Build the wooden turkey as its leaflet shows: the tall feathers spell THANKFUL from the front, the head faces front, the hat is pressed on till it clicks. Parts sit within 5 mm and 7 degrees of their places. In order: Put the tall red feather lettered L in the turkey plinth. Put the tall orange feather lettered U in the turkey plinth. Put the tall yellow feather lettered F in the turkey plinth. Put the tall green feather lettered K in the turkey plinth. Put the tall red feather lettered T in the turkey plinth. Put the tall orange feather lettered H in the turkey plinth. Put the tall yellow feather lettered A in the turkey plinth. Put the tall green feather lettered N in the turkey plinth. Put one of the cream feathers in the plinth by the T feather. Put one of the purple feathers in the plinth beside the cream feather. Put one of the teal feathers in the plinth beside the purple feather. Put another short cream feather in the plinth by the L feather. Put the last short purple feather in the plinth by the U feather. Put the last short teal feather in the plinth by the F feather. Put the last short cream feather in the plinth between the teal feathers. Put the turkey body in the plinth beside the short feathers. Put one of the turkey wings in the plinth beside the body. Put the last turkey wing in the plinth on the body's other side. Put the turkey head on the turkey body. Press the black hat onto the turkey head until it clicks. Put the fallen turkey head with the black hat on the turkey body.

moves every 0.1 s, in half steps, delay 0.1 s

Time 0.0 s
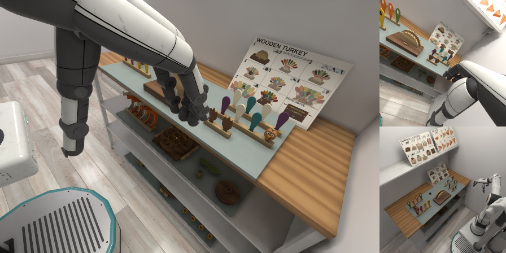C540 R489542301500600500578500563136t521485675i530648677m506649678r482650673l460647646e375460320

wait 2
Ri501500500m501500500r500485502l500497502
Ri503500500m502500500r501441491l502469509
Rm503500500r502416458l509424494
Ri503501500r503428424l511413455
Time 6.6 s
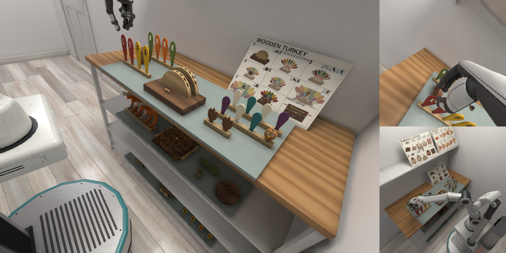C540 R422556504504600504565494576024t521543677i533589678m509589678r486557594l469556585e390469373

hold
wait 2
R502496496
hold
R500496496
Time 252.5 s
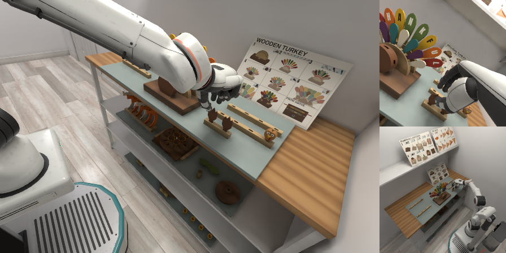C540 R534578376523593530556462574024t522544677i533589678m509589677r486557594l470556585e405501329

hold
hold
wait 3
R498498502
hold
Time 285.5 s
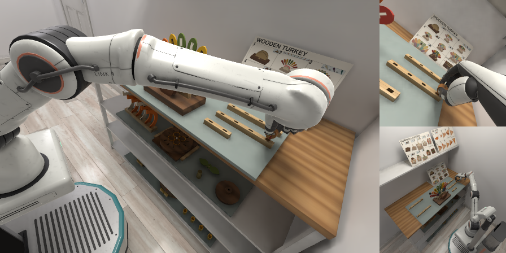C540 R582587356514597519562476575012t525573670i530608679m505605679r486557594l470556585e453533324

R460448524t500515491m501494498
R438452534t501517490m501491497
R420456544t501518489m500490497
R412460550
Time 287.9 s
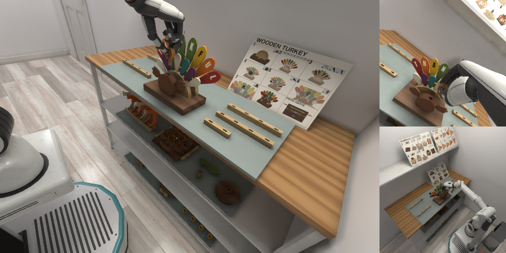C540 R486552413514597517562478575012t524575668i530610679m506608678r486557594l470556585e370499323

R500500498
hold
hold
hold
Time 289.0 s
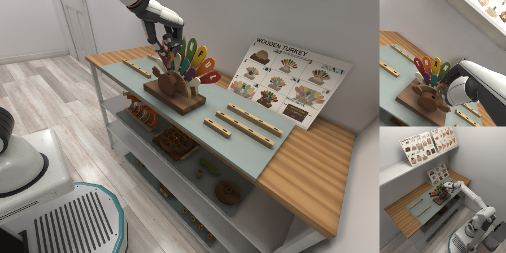C540 R486556413511597520562478576012t524575668i530610679m506608678r486557594l470556585e372499324

R500522498
R500520498
R500518498
R500516498
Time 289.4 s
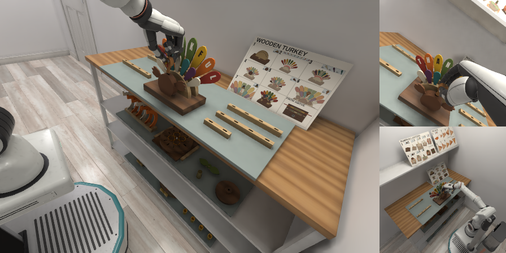C540 R486561413508597521562478576012t524575668i530610679m506608678r486557594l470556585e372498324

R500510498
hold
hold
hold
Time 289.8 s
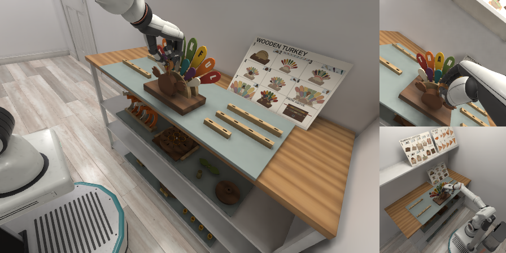C540 R486562413508597521562478576012t524575668i530610679m506608678r486557594l470556585e372498324

hold
hold
hold
R500498498
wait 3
R500512498
R500522500
R500518500
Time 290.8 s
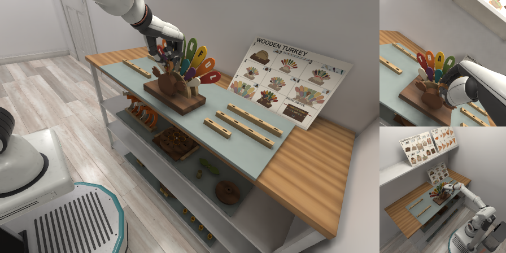C540 R486564413508597521562478576012t524575668i530610679m506608678r486557594l470556585e372498325

R500504498
hold
hold
Rt495490504i500507500m500508500
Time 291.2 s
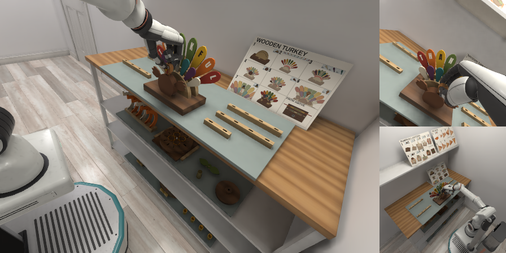C540 R486566413508597521562478576012t524576668i530610679m506608678r486557594l470556585e373498325

Rt494483507i500510500
Rt493478508i500510500m500508500
Rt498491504i500504500m500506500
Rt501505498i500498500
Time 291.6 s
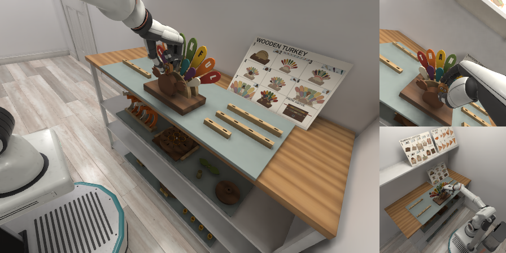C540 R486566413508597521562478576038t518558675i530620679m506616678r486557594l470556585e373498325

Rt502511497i500496500
Rt502509497m500502501
Rm500500501
Rm500499501
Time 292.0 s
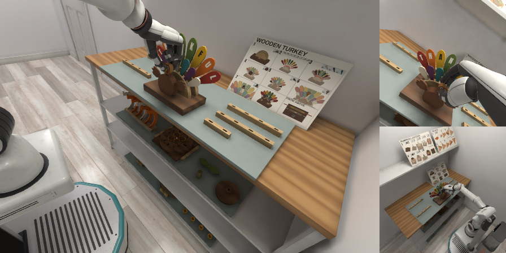C540 R486566413509597521562478576028t520568673i530616679m506617678r486557594l470556585e373498325

Rm500498501
Rm500498500
Rm500498499
R500496500m500500499
R500478500
R500458498t500501500m500502500
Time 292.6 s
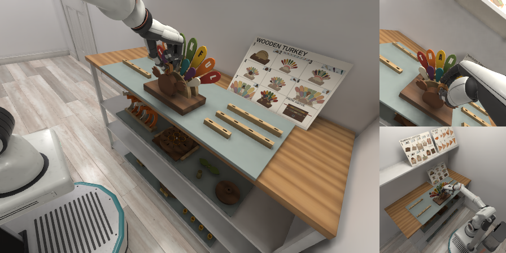C540 R486565413508597521562478576025t520569672i530616679m506614678r486557594l470556585e373498325

R500434500m500504500
R502422504500502502500m500503500
R508412514498508502500t500501499i500500499m500501500
R514412524498512502500i500501499
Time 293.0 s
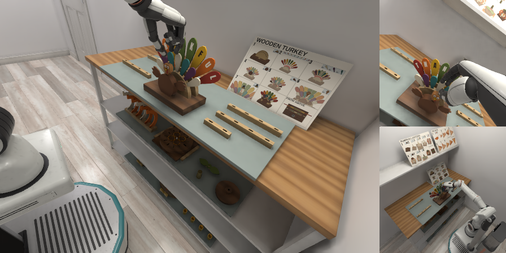C540 R487548414508598521564479574026t520570672i530616678m506618678r486557594l470556585e373498325

R516420532498516502500
R518438534498520502500
R518454540498520500500
R520464542498520500500
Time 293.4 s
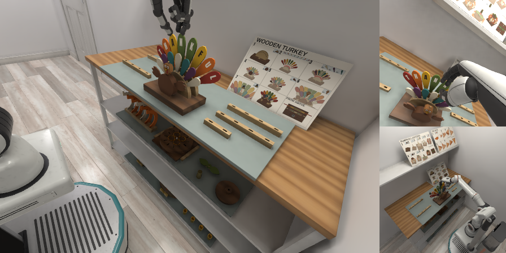C540 R490535421509598518573481566025t521570671i530617678m506617678r486557594l470556585e378498327

R522474546498522502500
R524484546500524502500
R524496550498526500500
R526504554498528500500
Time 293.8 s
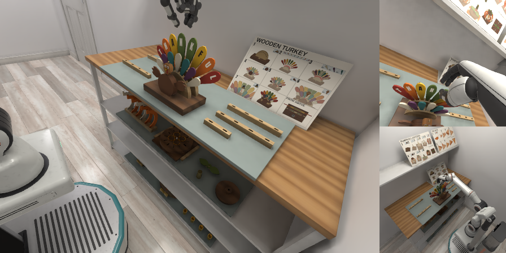C540 R496530430509598515584484552025t520570671i530617678m506617678r486557594l470556585e387498333

R528514562498530502500
R532522564496532502500
R534530568496534502500
R536540572496536502500
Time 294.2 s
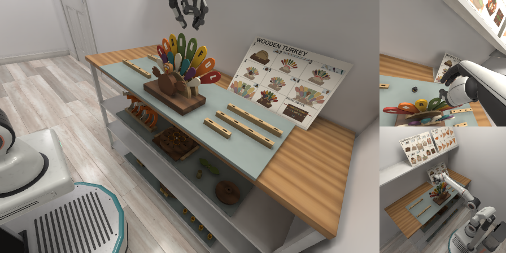C540 R502534444510599509594487531025t520570671i530617678m506617678r486557594l470556585e397501346

R536552572496536502500
R534560568496534502500
R532572564496532502500
R530584560496530502500
